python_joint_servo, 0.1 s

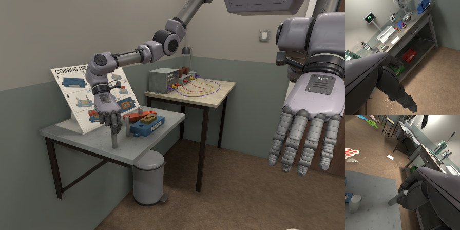R joints 30 13 50 52 -79 -90, 532 -288 78, 1 4 -100, 27 96 4, 10, tips 14 34 124, 21 58 125, 5 60 125, -12 42 56, -28 40 51. L joints 14 1 100 1 -76 0, 550 275 233, 0 0 -100, -100 0 0, 96, tips 15 12 123, 26 -105 124, 5 -106 125, -16 -106 122, -40 -102 103. Torso joints 687. Base. Camera 943 313 417, -73 -58 -36, -63 77 4
right.servo_j([0.522, 0.235, 0.880, 0.904, -1.378, -1.577])
right.gripper.move(0.010)
right.move_thumb(0.014, 0.034, 0.124)
right.move_index(0.021, 0.058, 0.125)
right.move_middle(0.005, 0.060, 0.125)
right.move_ring(-0.012, 0.042, 0.056)
right.move_little(-0.028, 0.040, 0.051)
left.servo_j([0.237, 0.012, 1.744, 0.011, -1.335, 0.003])
left.gripper.move(0.096)
left.move_thumb(0.015, 0.012, 0.123)
left.move_index(0.026, -0.105, 0.124)
left.move_middle(0.005, -0.106, 0.125)
left.move_ring(-0.016, -0.106, 0.122)
left.move_little(-0.040, -0.102, 0.103)
torso.move(0.687)
base.move(0.000, 0.000, 0.000)

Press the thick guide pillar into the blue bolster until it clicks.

right.servo_j([0.489, 0.244, 0.990, 0.906, -1.425, -1.514])
right.gripper.move(0.000)
right.move_thumb(0.022, 0.078, 0.098)
right.move_index(0.019, 0.036, 0.115)
right.move_middle(0.005, 0.036, 0.111)
right.move_little(-0.027, 0.039, 0.052)
